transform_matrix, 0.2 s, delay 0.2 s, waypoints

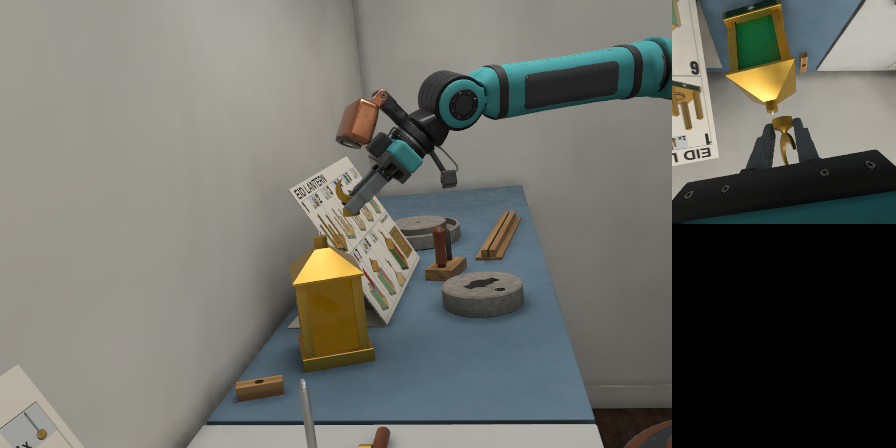R 540 556 252, 57 54 -62, -69 73 0, 26. Camera -48 1392 445, 58 -78 -21, -81 -57 -13
matrix: -0.454 -0.687 0.567 0.540 -0.427 0.726 0.539 0.556 -0.782 0.002 -0.623 0.252; gripper: 0.026

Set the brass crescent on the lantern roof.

matrix: -0.424 -0.730 0.536 0.588 -0.449 0.683 0.576 0.579 -0.787 0.003 -0.617 0.246; gripper: 0.000
